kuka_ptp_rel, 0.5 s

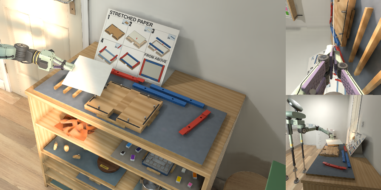R joints -72 98 109 95 -12 46 17, 793 19 115, 38 -91 -18, -7 17 -98, 0. Torso joints 617. Base. Camera -107 -880 981, 68 37 -63, 53 -84 8

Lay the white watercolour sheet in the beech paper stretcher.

PTP_REL {A1 -3.03, A2 -11.05, A3 -7.05, A4 27.08, A5 -1.91, A6 -48.16, A7 4.53}
